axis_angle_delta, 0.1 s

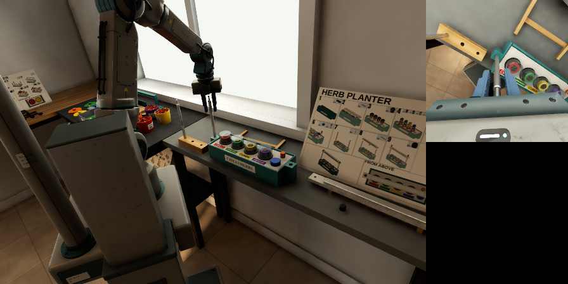R 363 -330 205, 1 -1 -100, -40 -92 1, 26. Base. Camera -617 -125 624, 85 -17 -50, -27 -95 -14

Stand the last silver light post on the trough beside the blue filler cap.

position: 0.0 0.0 0.0
base: 0.0 0.0 0.0
